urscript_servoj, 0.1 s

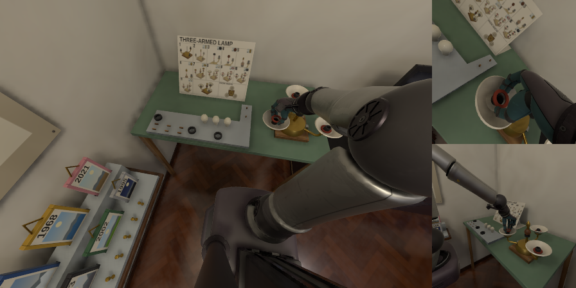R joints 13 7 -5 118 43 30 -69, 477 -52 914, 1 -2 -100, 95 31 0, 40, tips 15 19 124, 24 73 125, 6 73 125, -10 42 56, -22 41 51. Torso joints 558. Base. Camera 7 163 1427, 49 7 -87, 14 -99 0
servoj([0.2203, 0.1136, -0.0894, 2.0655, 0.7582, 0.5315, -1.2059])
rq_move(150)
set_thumb([0.015, 0.019, 0.124])
set_index([0.024, 0.073, 0.125])
set_middle([0.006, 0.073, 0.125])
set_ring([-0.010, 0.042, 0.056])
set_little([-0.022, 0.041, 0.051])
set_torso([0.558])
set_base([0.000, 0.000, 0.0000])

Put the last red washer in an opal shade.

servoj([0.2306, 0.1370, -0.0788, 2.0829, 0.8109, 0.5024, -1.2651])
rq_move(189)
set_thumb([0.015, 0.025, 0.123])
set_index([0.023, 0.069, 0.124])
set_middle([0.006, 0.070, 0.124])
set_ring([-0.010, 0.043, 0.055])
set_little([-0.021, 0.041, 0.051])
set_base([0.000, 0.000, -0.0002])
